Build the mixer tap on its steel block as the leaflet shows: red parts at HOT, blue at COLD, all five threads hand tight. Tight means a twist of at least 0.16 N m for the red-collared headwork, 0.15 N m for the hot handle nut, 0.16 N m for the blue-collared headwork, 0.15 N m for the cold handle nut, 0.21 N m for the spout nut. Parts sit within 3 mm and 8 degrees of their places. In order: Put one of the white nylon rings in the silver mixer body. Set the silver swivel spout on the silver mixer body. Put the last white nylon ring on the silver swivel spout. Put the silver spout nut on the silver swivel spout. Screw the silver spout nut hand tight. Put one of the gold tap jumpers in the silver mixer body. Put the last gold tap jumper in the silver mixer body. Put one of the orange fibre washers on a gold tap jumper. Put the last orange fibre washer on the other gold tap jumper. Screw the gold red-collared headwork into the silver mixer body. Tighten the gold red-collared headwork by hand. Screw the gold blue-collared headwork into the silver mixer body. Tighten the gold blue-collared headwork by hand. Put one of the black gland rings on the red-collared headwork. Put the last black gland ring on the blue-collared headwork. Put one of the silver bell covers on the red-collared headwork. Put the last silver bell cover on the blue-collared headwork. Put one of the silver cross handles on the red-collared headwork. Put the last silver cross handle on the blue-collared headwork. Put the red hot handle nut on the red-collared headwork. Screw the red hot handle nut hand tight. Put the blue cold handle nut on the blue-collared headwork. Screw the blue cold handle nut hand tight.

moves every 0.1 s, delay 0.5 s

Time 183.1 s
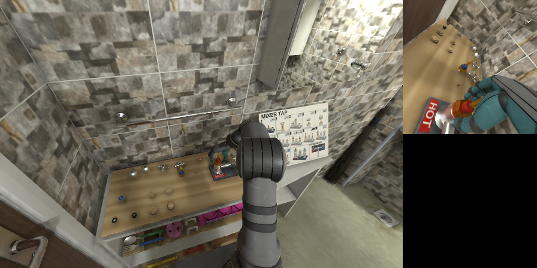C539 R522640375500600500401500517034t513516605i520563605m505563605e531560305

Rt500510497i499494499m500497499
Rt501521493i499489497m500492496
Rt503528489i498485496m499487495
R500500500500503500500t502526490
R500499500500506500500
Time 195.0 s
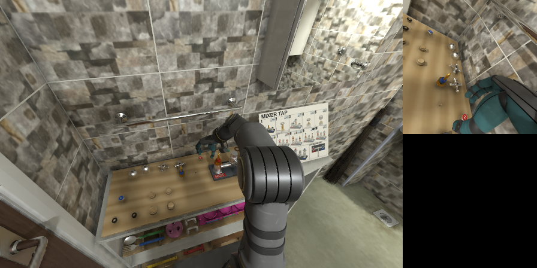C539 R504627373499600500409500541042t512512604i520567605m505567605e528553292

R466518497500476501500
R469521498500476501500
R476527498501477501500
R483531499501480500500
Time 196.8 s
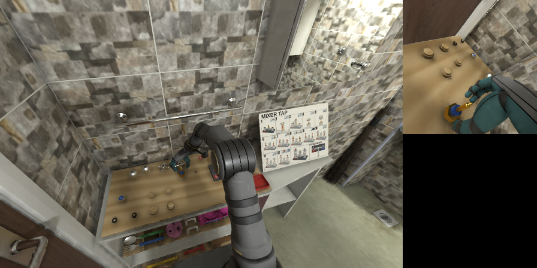C539 R478648371500600500403500475042t512512604i520567605m505567605e519567312

R500512500
hold
hold
hold
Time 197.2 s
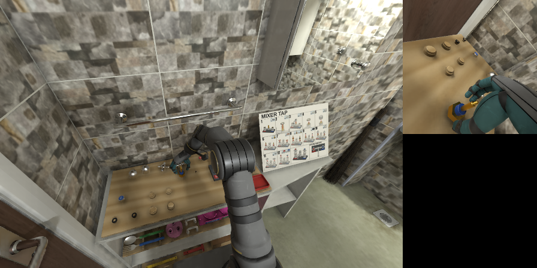C539 R478652371500600500403500474042t512512604i520567605m505567605e519569314

R501500500
hold
Rt500503500i500498500m500497500
Rt500505500i500496500m500495500
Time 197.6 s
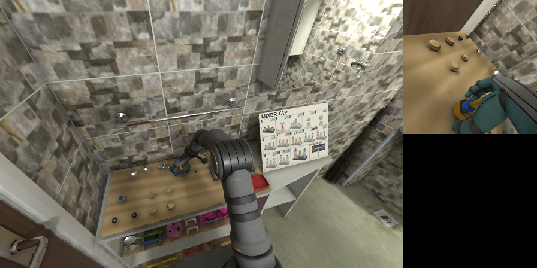C539 R478656370500600500403500474042t512512604i520567605m505567605e519570315

Ri500496500m500495500
Rt500504500i500496500m500495500
Rt500504500i500496500m500495500
Ri500496500m500495500
Rt500503500i500497501m500501500
Rt500503501i500496501m500501500
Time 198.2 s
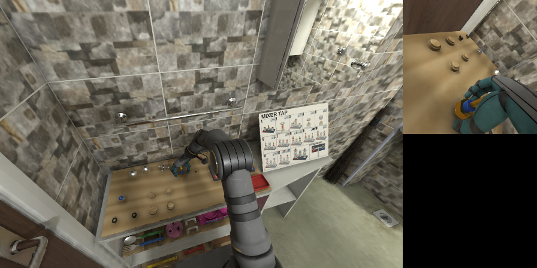C539 R478656370500600500403500474036t512515604i520564605m505563605e519570315

Rt500504500i500498500
Rt500504500i500501500
Ri500496499m500498499
Rt501507498i499493499m500496499
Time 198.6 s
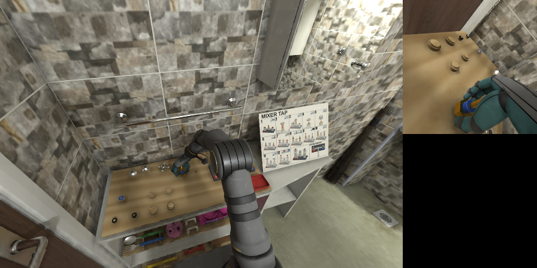C539 R478656370500600500403500474028t512519604i520560605m505559606e519570315

Rt501512497i499490498m500493498
Rt501514496
R500499500i499491498
R501494500
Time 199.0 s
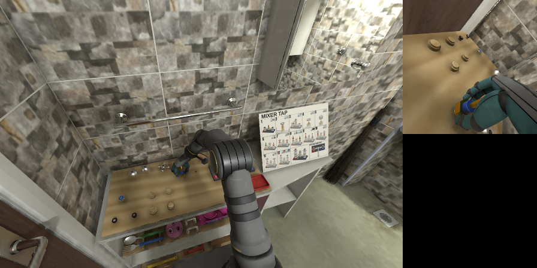C539 R478656370500600500403500474026t512521605i520560606m505560605e519570315

R501487500t502513496
R501477500500501500500m499494498
R502468500500502500500e499487487
R504457501500504500500
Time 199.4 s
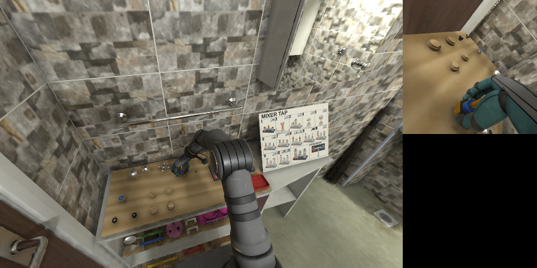C539 R478656370500600500403500474023t512522604i520558606m506559605e519570315

R507449501500506500500
R514443503500508500500
R522441504500509500500
R533443507500509500500
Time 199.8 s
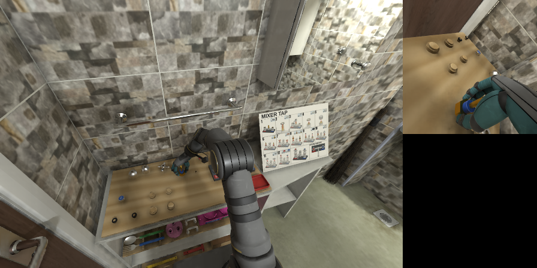C539 R479650370500600500403500475023t512522604i521558606m505559605e519567313

R543450508500509500500
R552460510500509500500
R559470511500510500500
R563482512499510500500
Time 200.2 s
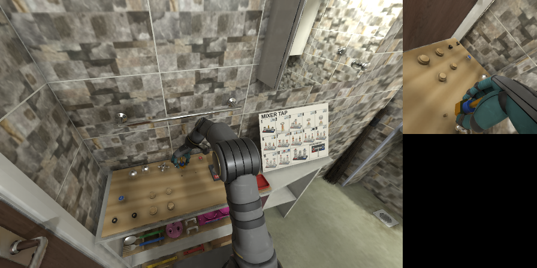C539 R482633371500600500401500483023t512522604i520558606m505558605e521561306

R566491513499509500500
R566497513500509500500
R567500513500509500500
R567502513500509500500
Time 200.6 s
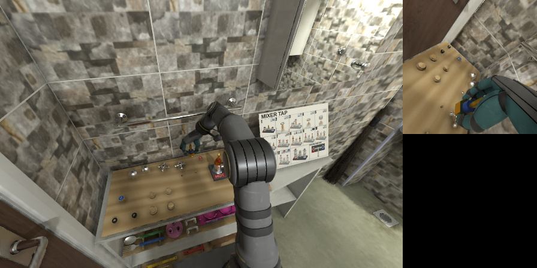C539 R498619374500600500400500493023t512522604i520558606m505558605e527558302

R568505513500510500500
R567508513500510500500
R565511512500510500500
R561516512500509500500
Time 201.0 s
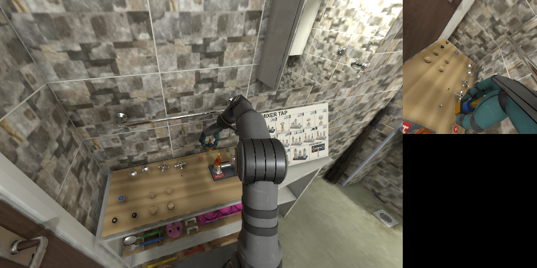C539 R517617378500600500400500503023t512522604i520558606m505558605e532559304

R555521510500508500500e520522518
R544526508500507499500
R532528506500506499500
R519526504
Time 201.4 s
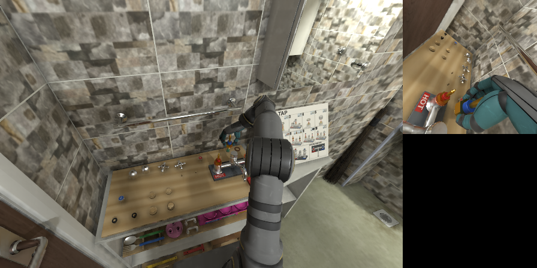C539 R541619382499600500401499515023t512522604i520558606m505558605e540563309

R510522502
R504514501
R501507500
hold
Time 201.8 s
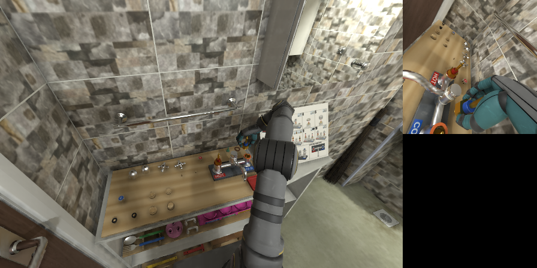C539 R556626385499600499403500523023t512522604i520558606m505558605e546570314

hold
hold
hold
hold
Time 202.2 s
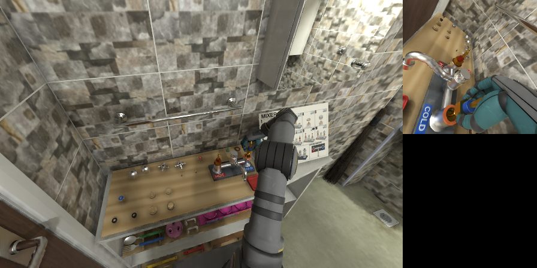C539 R560632385500600500403500525023t512522604i520558606m505558605e547572316

hold
hold
R499499500
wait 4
R500501500
R500502500
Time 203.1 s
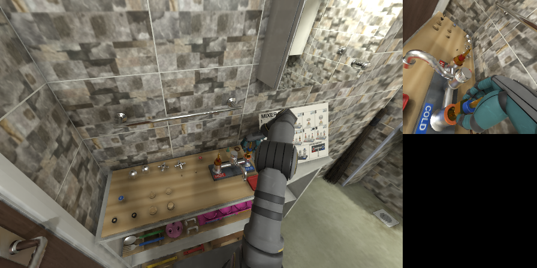C539 R559633385500600500403500525023t512522604i520558606m505558605e547572316

R500503500
R500504500
hold
R499502499
R500501499i498490498
hold
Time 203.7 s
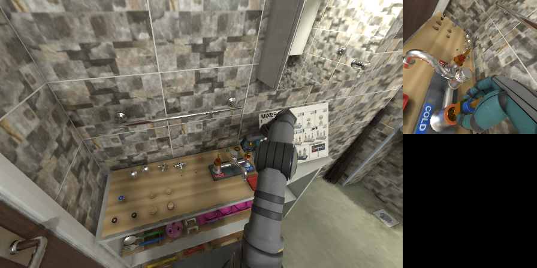C539 R559633385500600500403500525023t512522604i520558606m505558605e547572316

R501501500
R501501501
hold
R500501502
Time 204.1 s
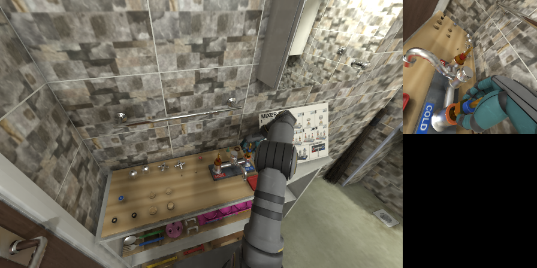C539 R559634385500600500403500525023t512522604i520558606m505558605e547572316

R499501501
R499501500
R499502499
R500504499
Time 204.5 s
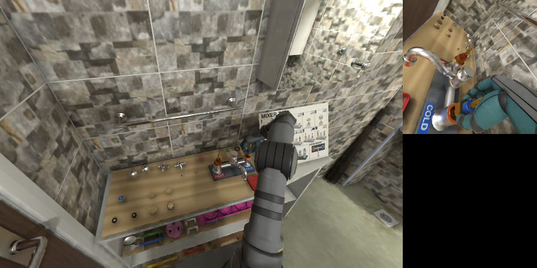C539 R560635385500600500403500525023t512522604i520557606m505558605e547572316

R500505500
R500506500
R500506500
R500505500
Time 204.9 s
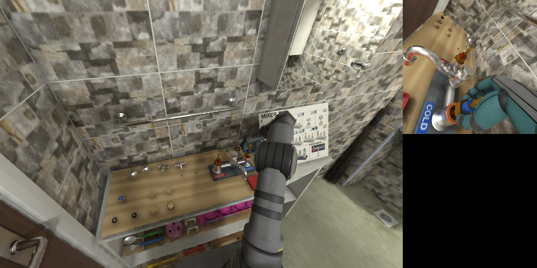C539 R559635386500600500403500525023t512522604i520557606m505558605e547572316

R500504500
hold
hold
hold
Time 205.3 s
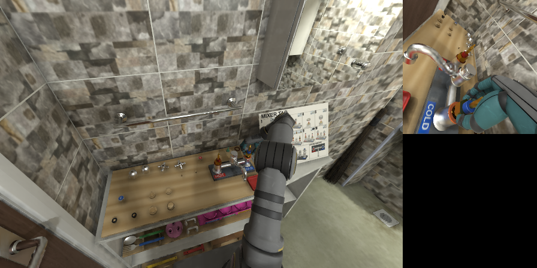C539 R559637385500600500403500525023t512522604i520557606m505558605e547573316

R501500500500514500500
R500500500500529500500
R500500500500547500500
R500500500500559500500i499491497m501495499
R500500500500566500500
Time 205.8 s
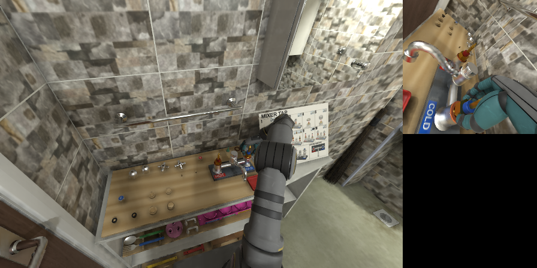C539 R559638386500600500403500525023t512522604i520557606m505558605e547573317

R500500500500565500500
R500499499500547500500
R500499500501526500500
hold
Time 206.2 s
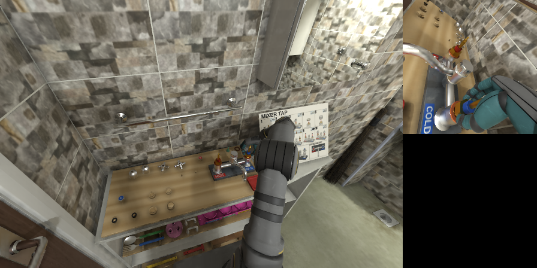C539 R559638386500600500417500556023t512522604i520557606m505558605e543564310

hold
hold
hold
Rt502507499i499496499m499497499
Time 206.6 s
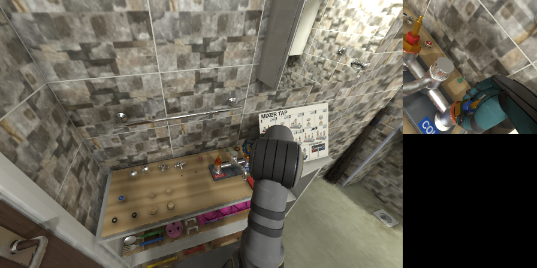C539 R559638386499600500469500595023t511522604i520557605m506558605e536557300

R500500501t499500500i500500501m500499500
R500500502t500499500i500501500m500501500
R498500504t500499500i500502500m500502500
R495500505t500499500m500503500
R491500506t500498500i500503500m500503500
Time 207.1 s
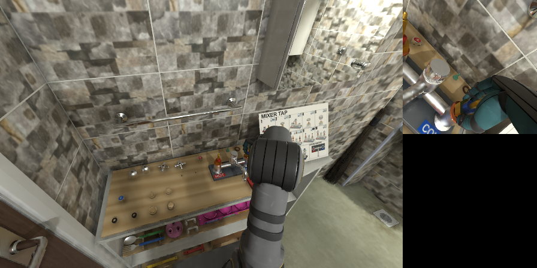C539 R559638386499600501473499596023t511522604i520557605m506558605e536556300

R485500506t501498500i500504500m500503500
R480500504t502500499
R481500494499500500500
R487500484t502505499
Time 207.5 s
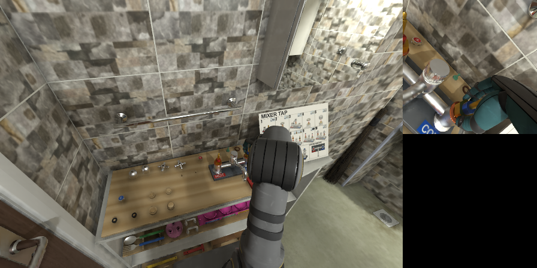C539 R559638386499600500473499596029t511518605i520559606m506560605e536557300

R499500477
R509500479500500500500t501501501
R516500491
R519500503t500499501
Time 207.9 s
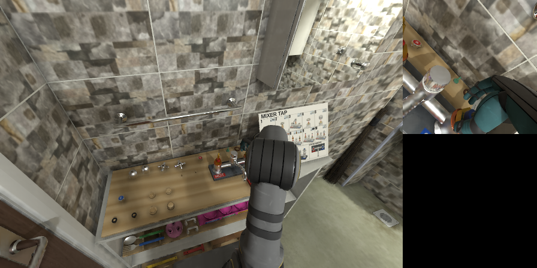C539 R554638388499600500473499596038t511512604i520563606m506563605e534556300

R521500510m499500500e502507515
R525500510
R527500505m498496499
R527500502m499494499
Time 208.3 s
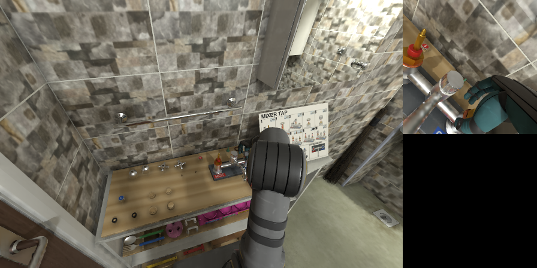C539 R555638381500600500473500596034t512516604i520563606m506563606e534554295

R522500508m500497499
R513500517i499493499m500499500
R500500522i499493499m500501500
R489500521i500498499
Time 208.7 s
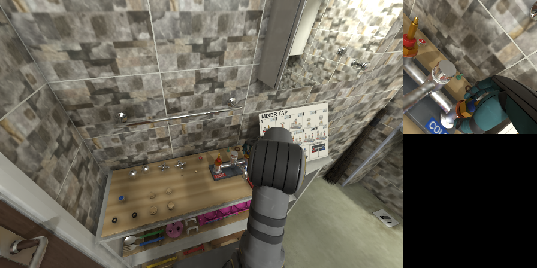C539 R560638384499600500473500596038t512515605i521566606m506566606e536556299

R483500509i500501500
R481500498
R480500491
R479500492
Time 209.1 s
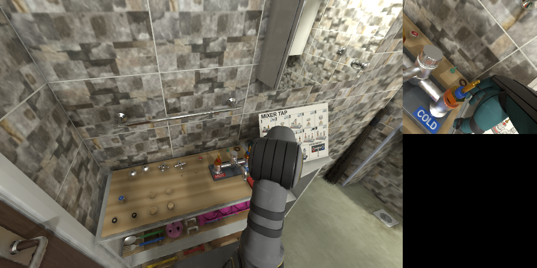C539 R567638387500600500473500596034t512515605i520563605m505562605e537559304

R476500496t503501499
R475500498
R479500492t506506499
R486500483t504507500
